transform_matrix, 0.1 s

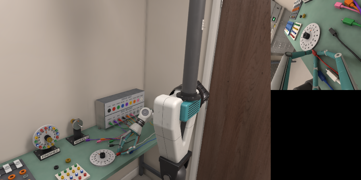R 398 -70 14, 10 74 -67, -9 -66 -74, 18, tips 0 -22 199, 11 5 199, -11 5 199. Base. Camera -272 614 716, 61 -74 -29, -77 -64 2
matrix: 0.991 -0.089 0.102 0.398 -0.135 -0.663 0.736 -0.070 0.002 -0.743 -0.669 0.014; gripper: 0.018; thumb: 0.000 -0.022 0.199; index: 0.011 0.005 0.199; middle: -0.011 0.005 0.199
base: 0.000 0.000 0.000

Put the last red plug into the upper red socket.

matrix: 0.991 -0.089 0.102 0.397 -0.135 -0.663 0.736 -0.069 0.002 -0.743 -0.669 0.012; gripper: 0.025; index: 0.014 0.011 0.201; middle: -0.011 0.013 0.200
